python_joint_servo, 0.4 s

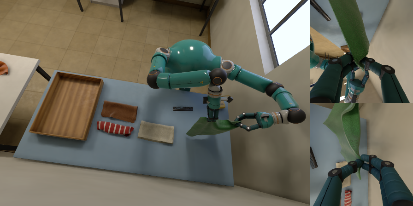R joints 135 38 -51 82 87 -101 72, 512 53 445, 48 25 -84, 87 1 50, 0, tips 0 -6 143, 12 6 145, -12 6 145. L joints 104 87 -45 85 -37 81 28, 509 214 426, 14 -83 -55, 96 -2 27, 0, tips 0 6 143, 12 -7 145, -12 -7 145. Torso joints 413. Base. Camera 757 -272 1117, -38 4 -92, -13 99 10
right.servo_j([2.360, 0.667, -0.895, 1.439, 1.514, -1.764, 1.257])
right.gripper.move(0.000)
right.move_thumb(0.000, -0.006, 0.143)
right.move_index(0.012, 0.006, 0.145)
right.move_middle(-0.012, 0.006, 0.145)
left.servo_j([1.819, 1.523, -0.788, 1.491, -0.650, 1.407, 0.488])
left.gripper.move(0.000)
left.move_thumb(0.000, 0.006, 0.143)
left.move_index(0.012, -0.007, 0.145)
left.move_middle(-0.012, -0.007, 0.145)
torso.move(0.413)
base.move(0.000, 0.000, 0.000)

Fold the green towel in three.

right.move_thumb(0.000, 0.006, 0.137)
right.move_index(0.012, -0.003, 0.141)
right.move_middle(-0.012, -0.003, 0.140)
left.servo_j([1.820, 1.522, -0.788, 1.491, -0.652, 1.408, 0.489])
left.move_thumb(0.000, -0.009, 0.135)
left.move_index(0.012, 0.006, 0.139)
left.move_middle(-0.012, 0.006, 0.139)
